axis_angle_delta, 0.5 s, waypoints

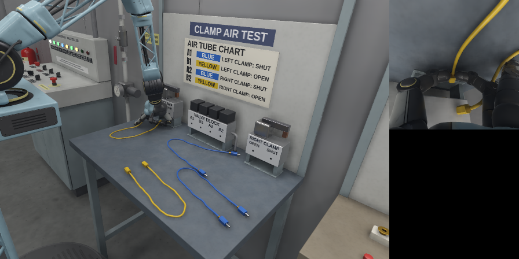R 715 103 11, 33 30 -90, -55 83 7, 8, tips 0 -20 158, 30 117 164, 0 12 161, -30 104 172. Camera -48 -886 577, 66 62 -43, 70 -71 5

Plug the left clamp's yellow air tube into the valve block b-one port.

position: -3.3 -2.5 5.3; rotation: -0.83 -0.07 -0.55 1.3; gripper: 0.0; thumb: 0.0 1.3 -0.7; index: 0.0 -0.9 0.7; middle: 0.0 -2.1 -1.3; ring: 0.0 -0.6 0.3
